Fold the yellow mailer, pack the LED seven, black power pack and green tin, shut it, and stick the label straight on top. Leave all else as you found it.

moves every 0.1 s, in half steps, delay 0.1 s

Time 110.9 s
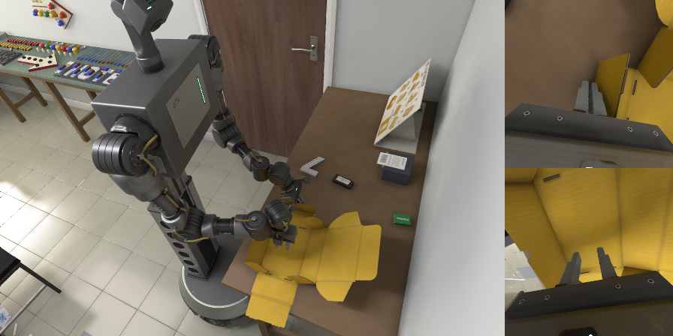C547 R493775397501600500594499466031e417723393 L519787449541590485467500406004e442724508

L498532499
R502506499 L498534499
R504504499 L498536501
L499536502
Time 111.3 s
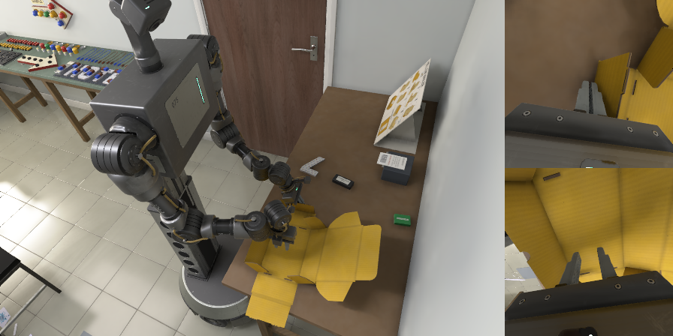C547 R492776397501600500594499466031e417723392 L519788449541590484467499406003e441724508

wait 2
L499534502
hold
R507502498
R509502498
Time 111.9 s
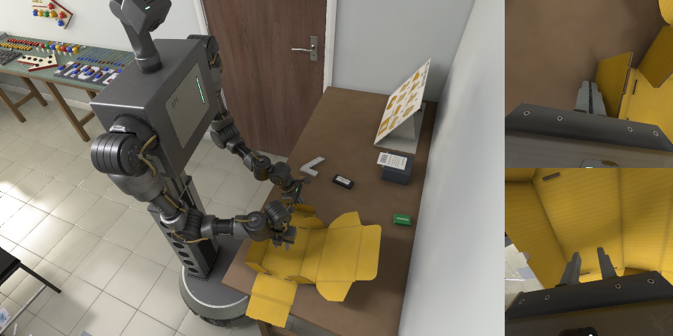C547 R493776397501600500594499466031e417723392 L519788449540590484467498406003e441724507

hold
hold
hold
R498518477499500502540
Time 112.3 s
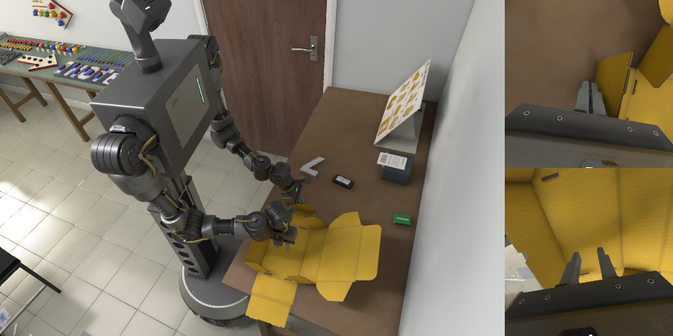C547 R493776397501600500594499466031e418723392 L519788449540590484467498406003e441724507

R494536453499500502540
R489550439500500500540
R490552444500500500529
R494550461
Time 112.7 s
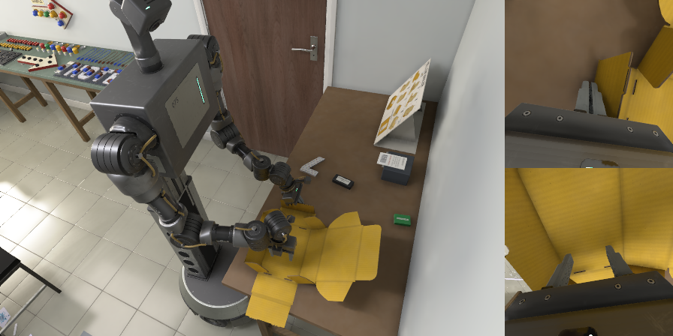C547 R491784387500600500594499466075e416723386 L519788449540590484467498406003e441724507

R499544479
R502536492
R503528497 L501530502
R502516499 L501516502
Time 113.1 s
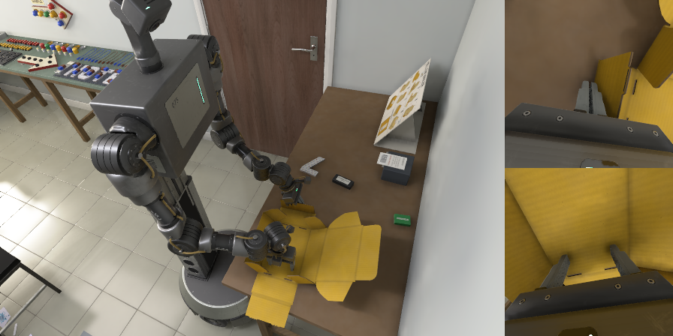C547 R490791385500600499594500467076e416723382 L519788449540590485467498406003e441724507

L500498506501502496517
L501470527497504495500
L499444549490506491536
L492426562489506489500
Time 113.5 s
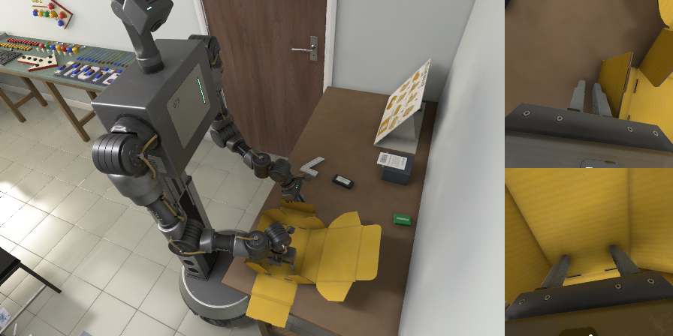C547 R490791384500600500594500467075e416723382 L518783453540590482466497406030e438725513

L479420563489506489530
L465422555490504489500
L448430548490504491500
L430448539
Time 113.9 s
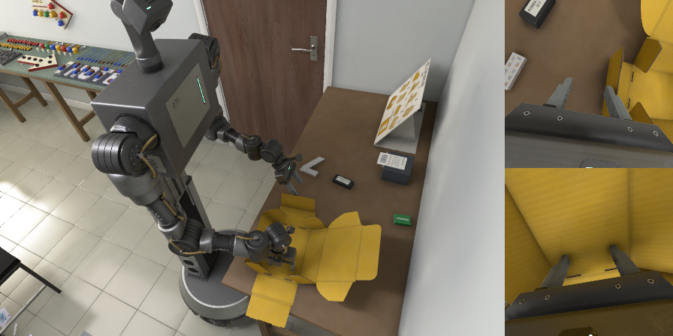C547 R490791384500600500594500467075e416723382 L512768464545585475462493408060e425722524

R503510505 L412468535497502497500
R511510530 L403482530
R521510561 L406488527498500499500
R527510584 L440492517
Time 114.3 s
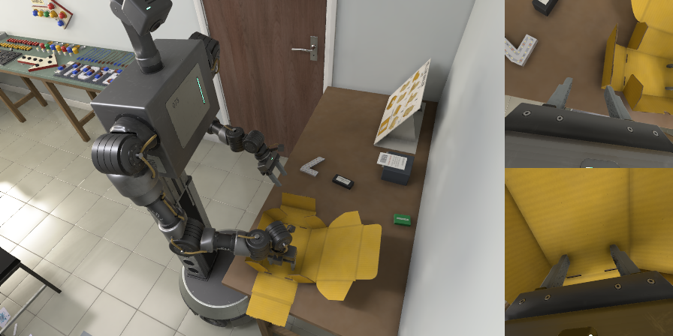C547 R492791387500600499594500467076e417723382 L496763470546584473461492408060e413718532

R526510590 L475498508
R528510588
R526510579
R516510556
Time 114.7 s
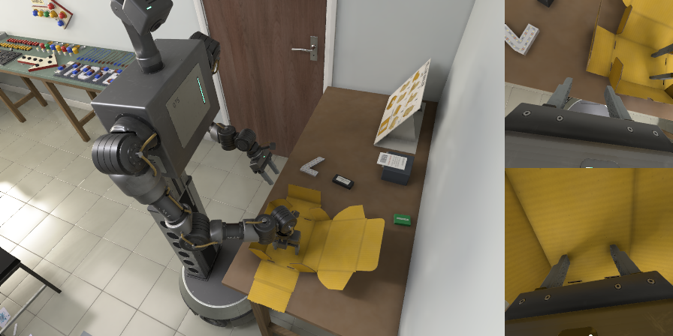C547 R497791403499600499594501467075e424721386 L490763472546584472461491408060e405715534

R501500496500500500500
hold
R502500499
R502500501 L500500500
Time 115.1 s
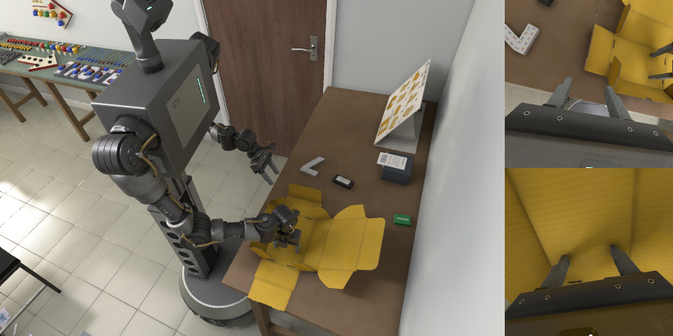C547 R497791402499600499594501467075e424721386 L491763472546584472461491408060e405715534

hold
L511504497500502500484
L548520484499504498500
L586534471497506497500
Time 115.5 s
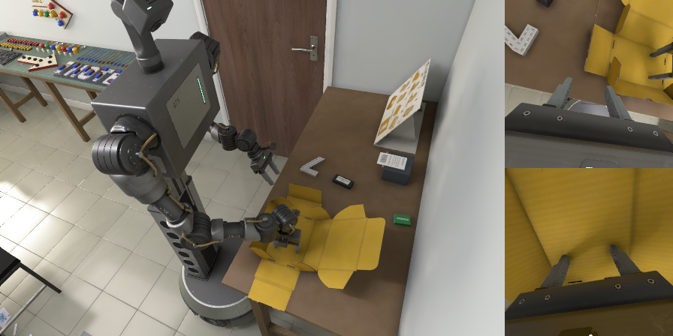C547 R497791402499600499594500467076e424721386 L494764470547584472460491409052e409716535

L609544465497508497500
L609546463496508499486
L604550459498508499500
L592548458498504499500
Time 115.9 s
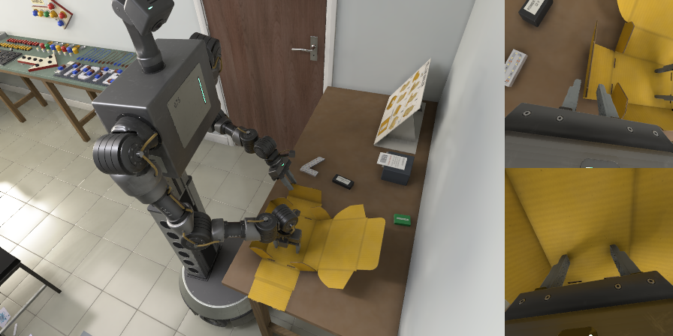C547 R497791403499600499594501467076e424721386 L512772464547583468456490411030e425721533

L571540465
L548528476
L523514490
L507504496
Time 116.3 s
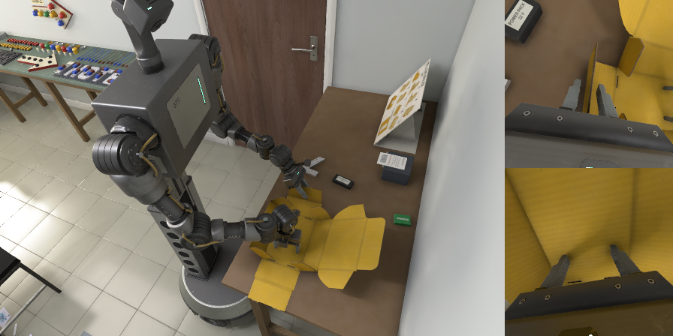C547 R497791402499600499594501467076e424721386 L525779458546582467455490411030e439724524

hold
L498500499500500500470
hold
hold
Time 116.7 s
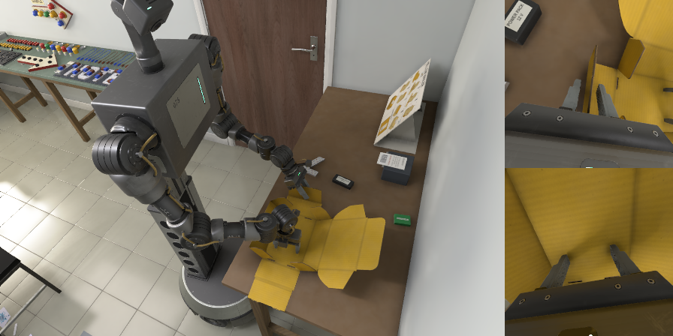C547 R497791402499600499594501467076e424721386 L525779458546582467455490411028e439724524

hold
hold
hold
R500498500
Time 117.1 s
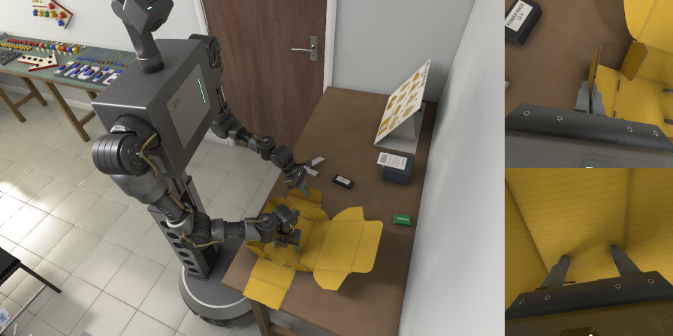C547 R497791403499600499594501467076e424721386 L525779458546583468456490411002e439724524

R500492500
R502488507 L500500506
R509490527501504498500 L497500526501496498500
R516494550 L494500546501492498500
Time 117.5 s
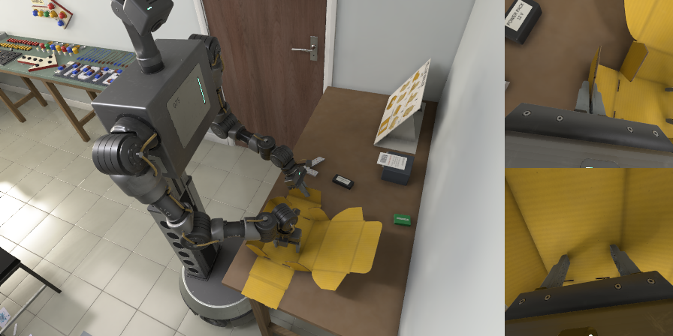C547 R497789404500600500594500466076e424721387 L525779460546583468456490411002e438723525

R519500561501498498500 L493500558498488499500
R519508555500494500500 L494500552498490499500
R510518534500494500500 L497500534
R505522514 L497494510
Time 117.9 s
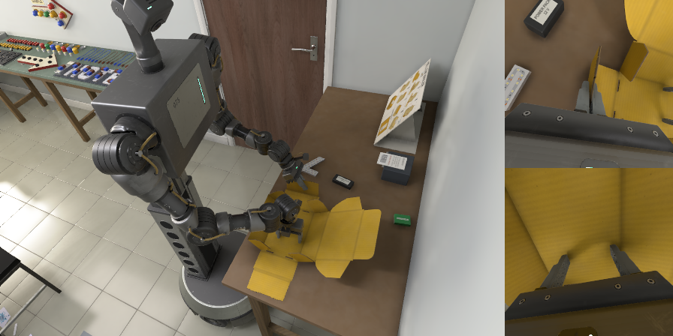C547 R501790414500600500595500468076e428720390 L524779469548582470462489408002e435723529

R498516499 L498478493502498499500
L494458482505498497500
L492446469505496497500
L489444456505494497500
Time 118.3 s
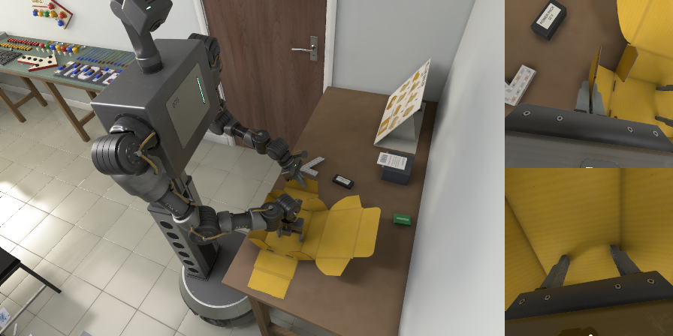C547 R501791415500600500595500468076e430719390 L522772467550583474463493407002e434723529

R499512498 L486448443505492497500
L485456434505492497500
L484470429505490497500
L485482438505490497500
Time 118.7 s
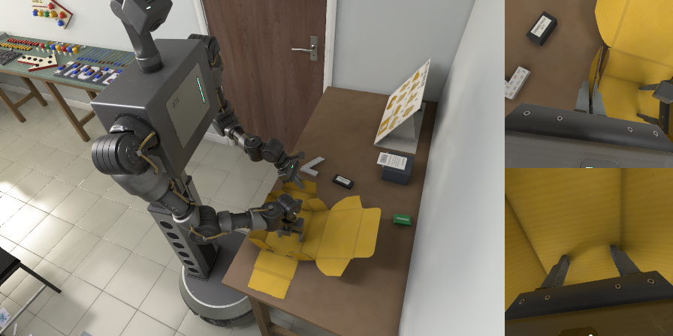C547 R501791415500600500595500468075e431719390 L518764456551583479465498406003e444723525

L492492461
hold
hold
hold
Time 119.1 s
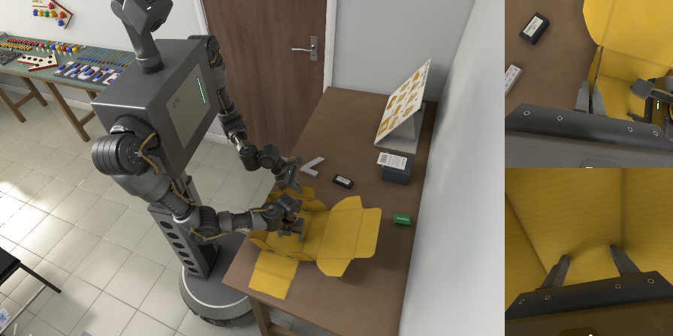C547 R501791415500600500595500468075e430719390 L517763451552583481466500406003e449723520

L508498502498494499529
L502498507498496499540
L466498520498500501537
L425498534495508503500
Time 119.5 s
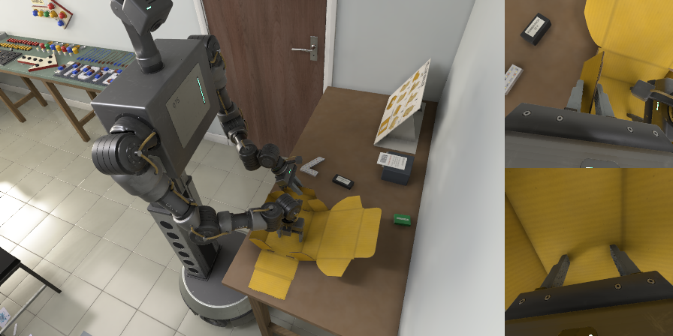C547 R501791415500600500595500468075e430719390 L515763453553583481467499406036e448723522

L395498544493512502500
L393498544491514502520
L408500533495518503500
L424504521501524502500
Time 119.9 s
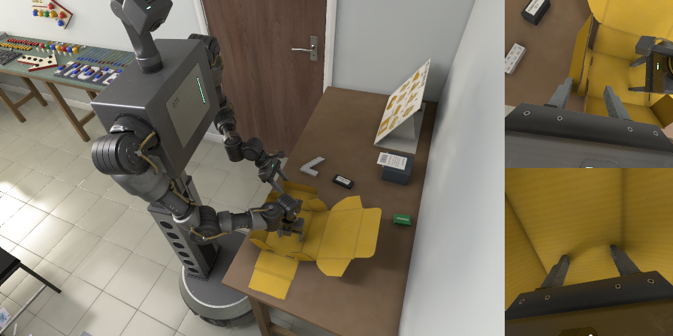C547 R501791415500600500595500468075e431719390 L495762461549583472458495409064e435720538

L448504509508530500500
R497510497 L463506500511536499500e514486539
R497500495 L469506498513538497500e526488534
R496488484 L472506497513538497500
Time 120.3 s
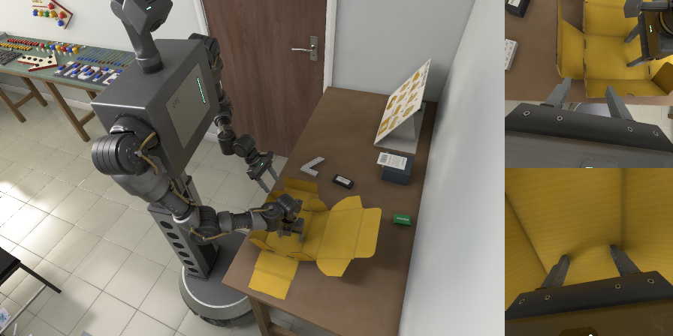C547 R501791415500600500595500468076e430720390 L487763462543584468439501421064e436718547

R490484454500506500500 L473506493513538497500
R482490427500514500500 L472508490515540498500
R483510440 L473510486515540498500
R491522471 L474514483515540500500
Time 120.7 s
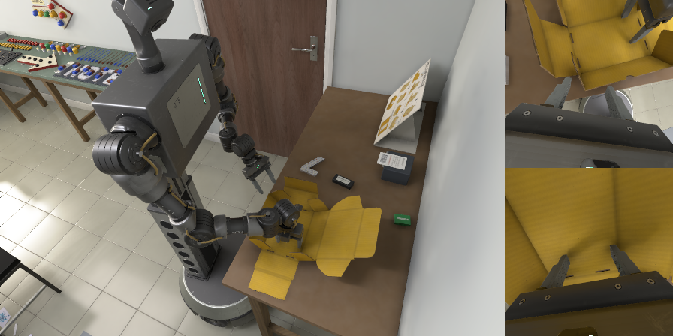C547 R498790404500600500593500463076e425721388 L481765460536587466420509440064e441716550

R500520494 L479518478513538499500
L480524476512538501500
R502510501 L481530470512538503500
L484532467512538503500
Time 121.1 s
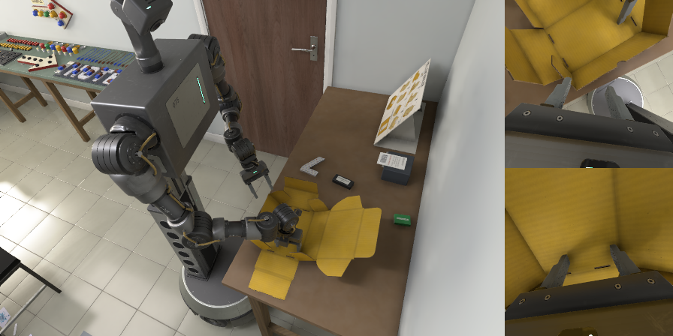C547 R498791403500600500593500463075e425721387 L477769455527590465408513463064e445716550

L485532465512540503500
L487534463512538503500
L498556460511526513500
L510576453511512522500
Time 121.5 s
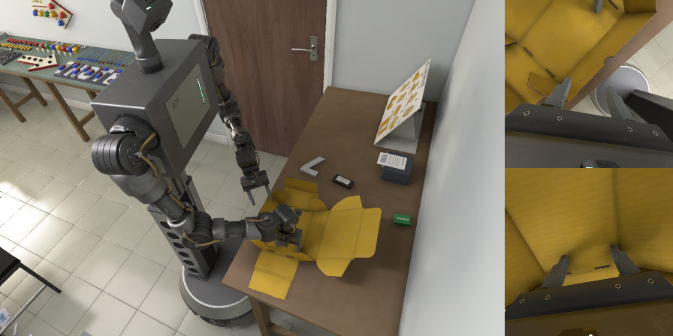C547 R498791403500600500593500463075e425721387 L475777449516593467402513487064e442720539

L524560448509502521500
L541526449505500512500
L552492460
L555480473501500502500
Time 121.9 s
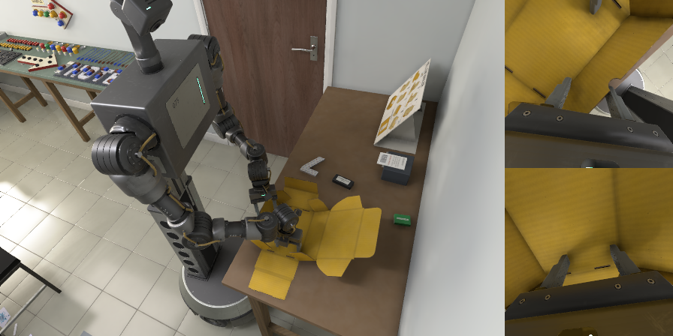C547 R498791403500600500593500463076e425721387 L481784440507595471401504488064e441724523

L549484480503500505500
L541498484504500507500
L528514489504500509500
L518528494505498512500
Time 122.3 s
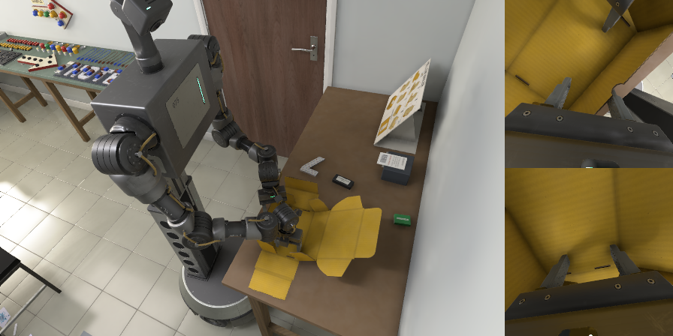C547 R498791403500600500593500463075e426721387 L489782437503596472401500488064e442724510

L509534498506498510500
L504536499504500507500
L502536501
L502534501
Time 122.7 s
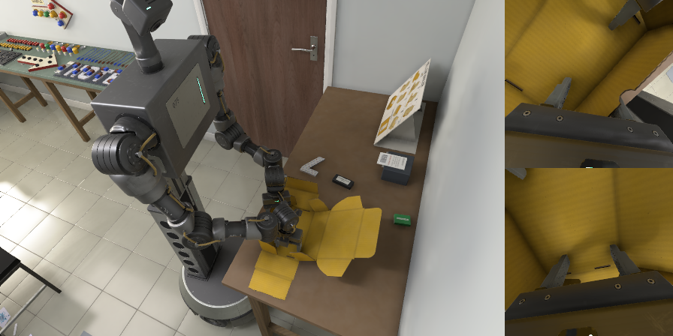C547 R498791403500600500593500463075e426721387 L490789436497597475401494488064e447724506

L502522501
hold
hold
R516470496500500500521
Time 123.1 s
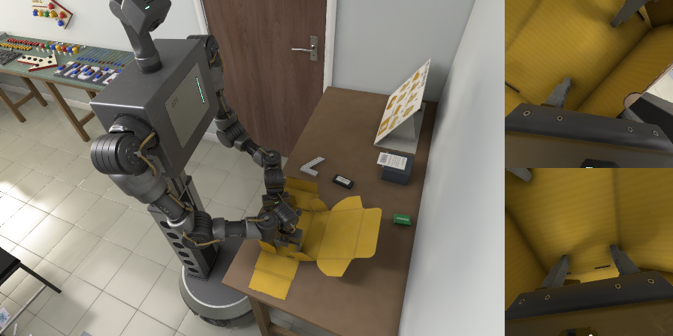C547 R498791403500600500593500463075e426721387 L490790436499597475401496488063e448724508

R533434486500500500524
R557414472
R563426457
R544450435
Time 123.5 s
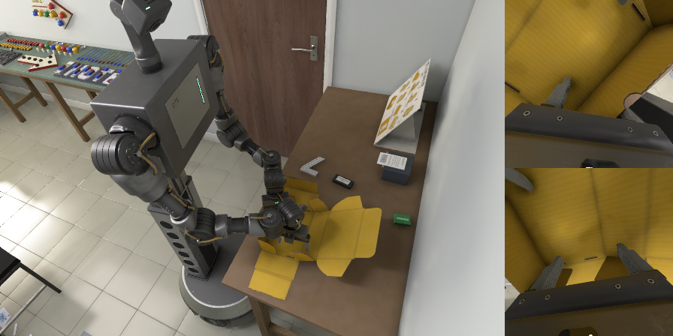C547 R506778399500600500593500462099e431719390 L490790436499597475401496488064e448724508

R517472422500500500488
R491490442497502497500
R481496478496500493482
R478494505495500488500
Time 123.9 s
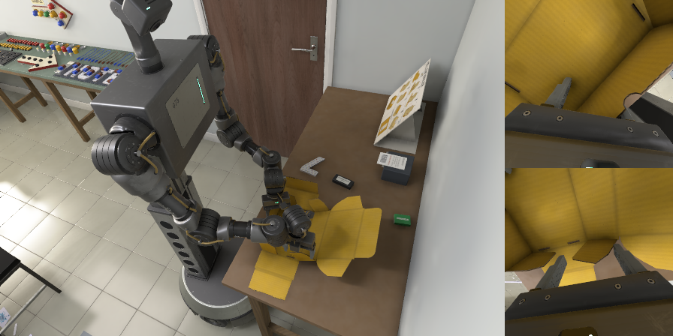C547 R506773388503600499593497462077e430720388 L490790436499597475401496488064e448724508

R477492510495500488492
R472492511495500486500
R467496514495500488490
R463500515496500493500
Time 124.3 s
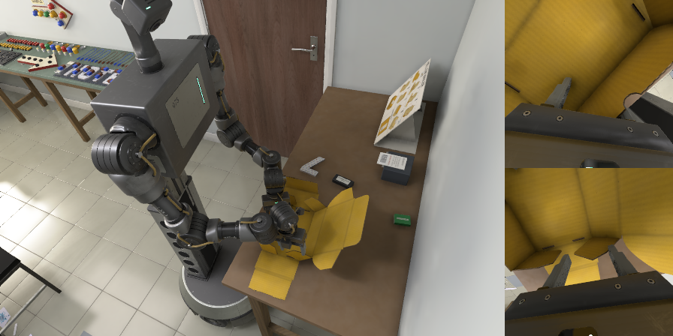C547 R501771391512599495592487463060e419722386 L490790436499597475401496488063e448724508

R464504517
R464508517504500507500
R466510518506500516493
R473512516509500521500
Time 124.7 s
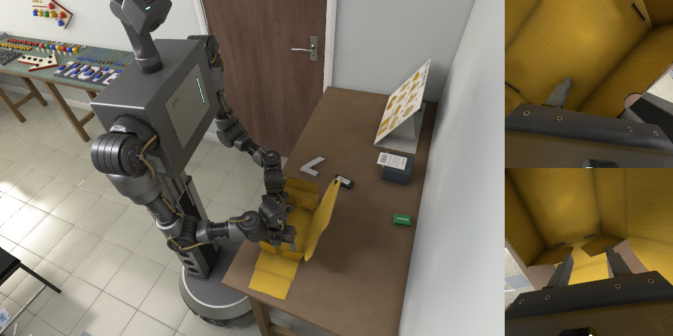C547 R493772394510599496592490462053e414724388 L490790436499597475401496488063e448724508

R485514510507500519493
R492516508505500514500
R495520509502500507497
R497528512
